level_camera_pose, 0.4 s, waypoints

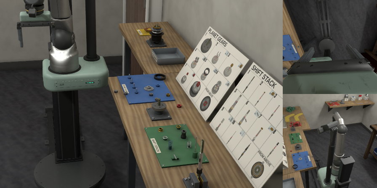R -385 578 1557, 0 100 0, -98 0 -22, 110. Base. Camera 865, 1 45 89, 100 -3 0
R404645639500600500402500478110 B500500500

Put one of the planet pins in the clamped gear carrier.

B514500500
